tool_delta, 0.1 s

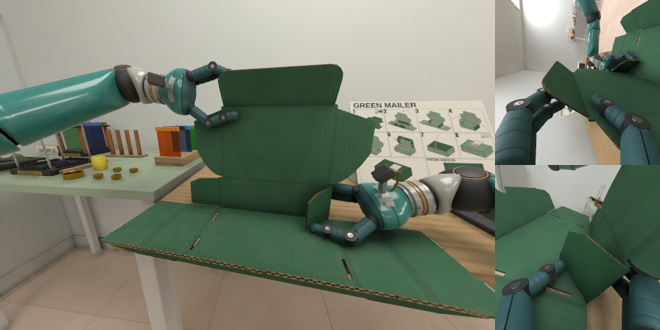R 131 183 286, -93 32 17, 5 -37 93, 47, tips 0 -28 144, 12 42 147, -12 32 146. L -30 -36 356, 97 15 -17, -16 99 -5, 40, tips 0 30 146, 12 -28 147, -12 -26 147. Base. Head 7 16. Camera 986, 0 27 96, 100 0 0

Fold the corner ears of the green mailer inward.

R486494504501497497497t500498501i500490500m500498501 L485504500500500528496t500496499i500502500m500500500 E499499
